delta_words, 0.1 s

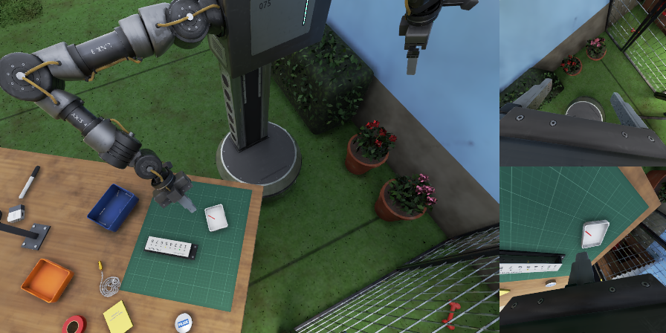R -210 794 257, 45 82 -36, 80 -20 56, 0. L 449 499 603, 41 91 7, -37 24 -90, 110. Base. Camera 883, -2 89 45, 100 3 0

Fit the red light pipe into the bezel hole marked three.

R right 11 down 20 away 6 tipnear 6 ccw 16 tipleft 4 L right 0 B500500500
